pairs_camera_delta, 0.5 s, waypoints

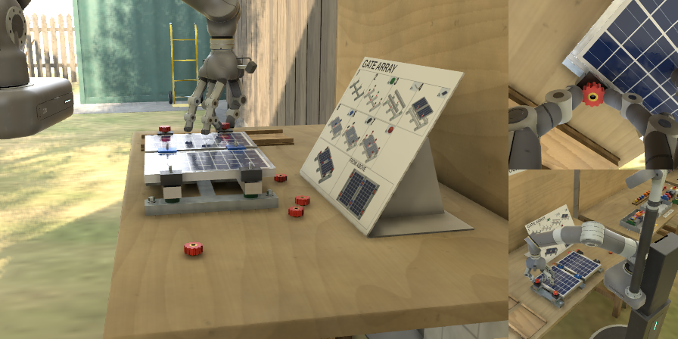R -77 -125 1500, 1 97 25, -65 19 -73, 22, tips 0 -24 176, 30 95 176, 0 21 178, -30 95 176. Base. Camera 348, -1 -97 -25

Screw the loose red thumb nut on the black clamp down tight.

position x=+0 y=-1 z=-1 rotation rx=-0.2 ry=-22.2 rz=-5.6 grip=+13 thumb thumb_x=+0 thumb_y=-7 thumb_z=+0 index index_x=+0 index_y=+9 index_z=-5 middle middle_x=+0 middle_y=+7 middle_z=+0 ring ring_x=+0 ring_y=+10 ring_z=-5 | base forward=+0 left=+0 turn_left=+0.0
